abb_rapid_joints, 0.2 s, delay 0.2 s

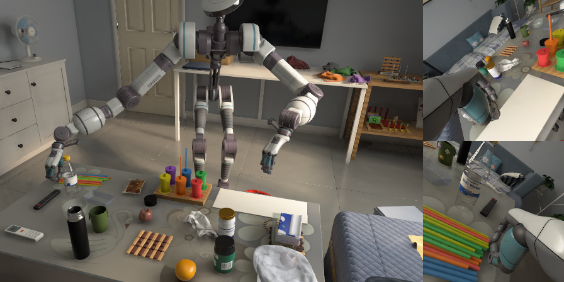R joints 42 43 29 39 67 -45 -55, 552 -901 13, 7 -2 -100, 97 -24 8, 0, tips 24 45 133, 27 71 135, 9 54 93. L joints 75 45 -51 92 62 -55 -6, 799 209 219, 0 0 -100, -77 64 0, 21, tips 21 -37 153, 30 -79 155, 6 -79 155. Torso joints 347. Camera 2145 -167 967, -91 7 -41, 6 100 3
T_ROB_R: MoveAbsJ [42.2,43.2,28.8,39.1,66.8,-45.1,-55.4], vmax, fine, tool0;
T_ROB_R: g_MoveTo 0.0;
T_ROB_R: Set_thumb [24.2,44.7,133.0];
T_ROB_R: Set_index [27.0,71.3,135.1];
T_ROB_R: Set_middle [8.8,54.1,93.0];
T_ROB_L: MoveAbsJ [74.9,44.8,-51.1,91.7,62.1,-54.6,-6.3], vmax, fine, tool0;
T_ROB_L: g_MoveTo 21.2;
T_ROB_L: Set_thumb [21.1,-37.3,152.8];
T_ROB_L: Set_index [30.2,-79.1,154.6];
T_ROB_L: Set_middle [5.6,-78.8,154.5];
Set_torso [346.6];

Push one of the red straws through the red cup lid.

T_ROB_R: MoveAbsJ [39.3,41.9,28.8,44.2,65.2,-44.9,-51.3], vmax, fine, tool0;
T_ROB_R: g_MoveTo 0.4;
T_ROB_R: Set_thumb [24.1,44.8,133.0];
T_ROB_R: Set_index [26.9,71.2,135.0];
T_ROB_R: Set_middle [8.7,54.6,92.9];
T_ROB_L: g_MoveTo 21.7;
T_ROB_L: Set_thumb [21.0,-37.0,152.9];
T_ROB_L: Set_index [30.2,-79.3,154.6];
T_ROB_L: Set_middle [5.6,-79.0,154.6];
